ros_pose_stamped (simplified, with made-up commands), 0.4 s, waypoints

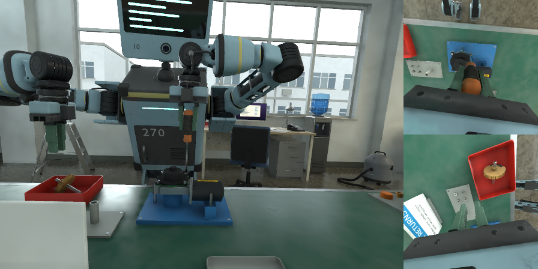R 434 -253 188, 1 0 -100, -100 2 -1, 19. L 361 99 247, 0 -1 -100, 16 99 -1, 29. Base. Camera 995 108 318, -99 6 -15, 5 100 4
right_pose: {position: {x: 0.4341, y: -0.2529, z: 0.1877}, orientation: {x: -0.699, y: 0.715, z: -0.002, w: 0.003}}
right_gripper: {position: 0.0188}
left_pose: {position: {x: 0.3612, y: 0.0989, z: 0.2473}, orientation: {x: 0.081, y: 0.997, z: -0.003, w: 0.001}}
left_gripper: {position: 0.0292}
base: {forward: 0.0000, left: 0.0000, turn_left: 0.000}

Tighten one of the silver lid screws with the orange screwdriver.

right_pose: {position: {x: 0.4343, y: -0.2527, z: 0.1874}, orientation: {x: -0.699, y: 0.715, z: -0.002, w: 0.003}}
left_pose: {position: {x: 0.3648, y: 0.1009, z: 0.2452}, orientation: {x: 0.526, y: 0.850, z: -0.001, w: -0.004}}
left_gripper: {position: 0.0004}
base: {forward: 0.0000, left: 0.0002, turn_left: 0.000}
